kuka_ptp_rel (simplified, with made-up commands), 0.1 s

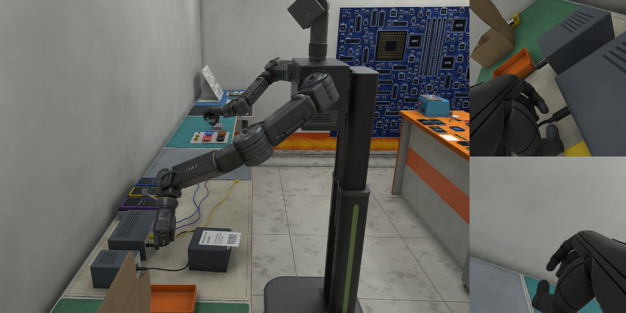R joints 88 77 -122 125 -8 -72 117, 504 -377 198, 50 -20 -84, 73 -41 54, 7, tips 15 25 91, 15 53 92, 6 37 62, -8 34 55, -18 33 50. L joints 61 44 -89 61 43 -77 129, 566 448 34, 13 2 -99, 8 -100 -1, 9, tips 15 -24 90, 15 -55 91, 6 -37 60, -9 -35 53, -18 -33 50. Torso joints 816. Base. Camera 290 1425 681, 4 -94 -34, -100 -4 -1

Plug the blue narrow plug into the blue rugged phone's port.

R: PTP_REL {A1 -0.08, A2 -0.07, A3 -0.03, A4 -0.09, A5 -0.07, A6 0.01, A7 0.11}
R: GRIP(7.2)
L: PTP_REL {A1 1.36, A2 1.92, A3 -2.44, A4 3.55, A5 -0.61, A6 1.02, A7 0.10}
L: GRIP(7.7)
